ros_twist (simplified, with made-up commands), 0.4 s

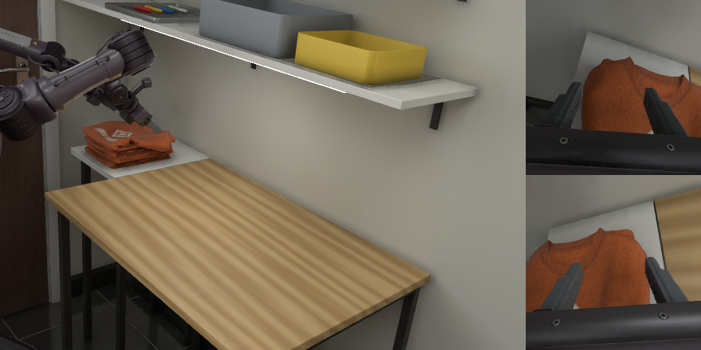R 637 -219 138, 77 -11 -63, -35 -89 -27, 69. L 715 -40 138, 68 -41 -61, -32 -91 25, 69. Base. Camera -885 -1226 722, 86 34 -37, 40 -91 10

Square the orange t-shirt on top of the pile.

right_twist: {linear: {x: 0.040, y: -0.019, z: -0.001}, angular: {x: -0.38, y: 0.10, z: 0.28}}
right_gripper: {position: 0.074}
left_twist: {linear: {x: 0.043, y: -0.012, z: -0.001}, angular: {x: 0.33, y: -0.14, z: -0.31}}
left_gripper: {position: 0.074}
cmd_vel: {linear: {x: 0.000, y: 0.000}, angular: {z: 0.000}}
